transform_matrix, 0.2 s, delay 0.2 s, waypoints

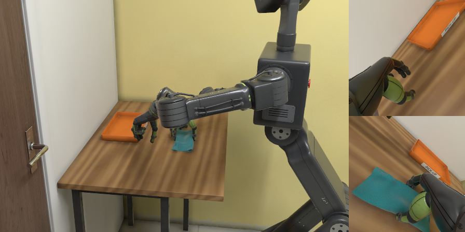R 423 -129 14, 0 1 -100, 98 18 1, 65, tips 15 3 124, 23 84 125, 6 83 125, -10 41 57, -21 40 51. L 520 85 93, 0 1 -100, -98 19 0, 40, tips 15 -19 124, 24 -74 125, 6 -74 125, -10 -40 66, -22 -39 59. Base. Camera -38 1510 821, 27 -88 -38, -95 -30 0
right matrix: -0.176 0.984 0.004 0.423 0.984 0.176 0.011 -0.129 0.010 0.006 -1.000 0.014; gripper: 0.065; thumb: 0.015 0.003 0.124; index: 0.023 0.084 0.125; middle: 0.006 0.083 0.125; ring: -0.010 0.041 0.057; little: -0.021 0.040 0.051
left matrix: -0.188 -0.982 0.004 0.520 -0.982 0.188 0.007 0.085 -0.008 -0.003 -1.000 0.093; gripper: 0.040; thumb: 0.015 -0.019 0.124; index: 0.024 -0.074 0.125; middle: 0.006 -0.074 0.125; ring: -0.010 -0.040 0.066; little: -0.022 -0.039 0.059
base: 0.000 0.000 0.000

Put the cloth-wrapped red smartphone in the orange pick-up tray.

right matrix: -0.185 0.983 -0.001 0.430 0.983 0.185 0.011 -0.130 0.011 0.001 -1.000 0.056; gripper: 0.051; thumb: 0.017 0.043 0.119; index: 0.023 0.064 0.123; middle: 0.006 0.066 0.121; ring: -0.010 0.042 0.056; little: -0.021 0.041 0.050
left matrix: -0.188 -0.982 0.005 0.520 -0.982 0.188 0.007 0.085 -0.008 -0.004 -1.000 0.093; middle: 0.006 -0.075 0.125; little: -0.021 -0.039 0.058
